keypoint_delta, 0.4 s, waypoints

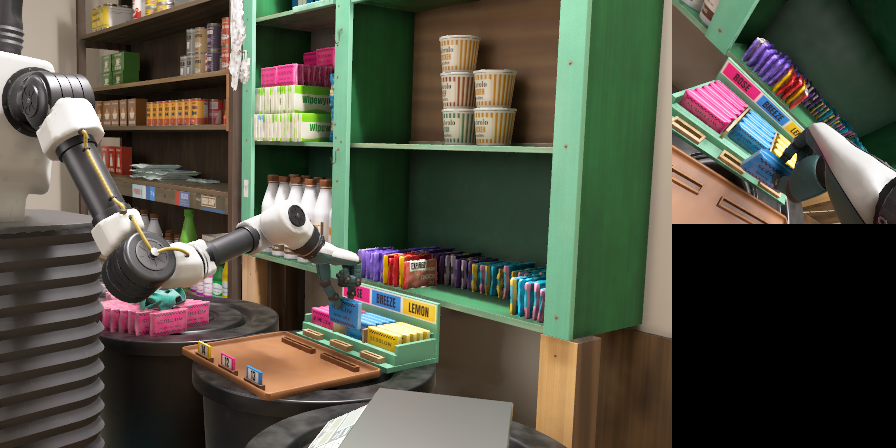R 25 321 1506, 24 97 3, 78 -21 59, 5, tips 15 32 124, 16 60 125, 7 44 65, -10 42 57, -22 41 53. Base. Camera 1087, 0 11 99, 100 -2 0

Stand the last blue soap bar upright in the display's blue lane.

R503507559522495515513494508t501515495i502487495m500501497r500501498l500501499 B500500500
